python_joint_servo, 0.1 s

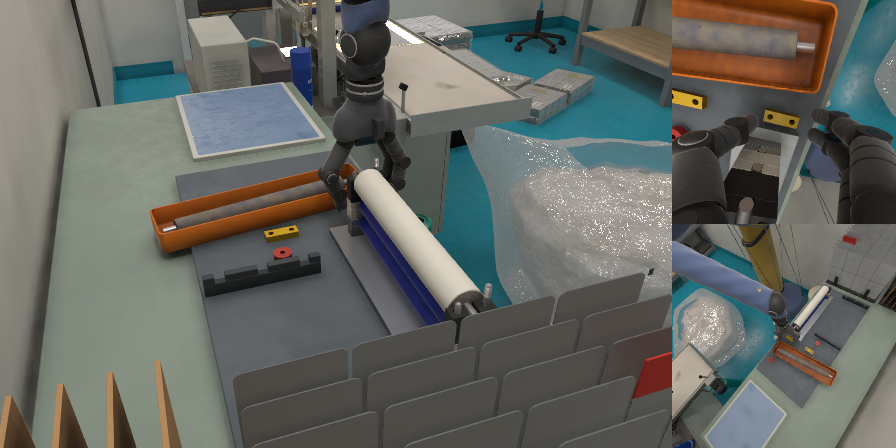R joints 96 82 -126 97 -60 -3 -77, 546 -722 922, 0 0 -100, -100 -2 0, 66, tips 0 -45 176, 15 44 178, -15 44 178. Torso joints 905. Base. Camera 1008 55 1442, -39 -74 -54, -88 47 -2
arm.servo_j([1.678, 1.428, -2.203, 1.701, -1.045, -0.059, -1.337])
arm.gripper.move(0.066)
arm.move_thumb(0.000, -0.045, 0.176)
arm.move_index(0.015, 0.044, 0.178)
arm.move_middle(-0.015, 0.044, 0.178)
torso.move(0.905)
base.move(0.000, 0.000, 0.000)

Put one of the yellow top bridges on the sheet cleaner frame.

arm.servo_j([1.617, 1.405, -2.177, 1.671, -1.010, -0.055, -1.340])
arm.gripper.move(0.067)
torso.move(0.903)
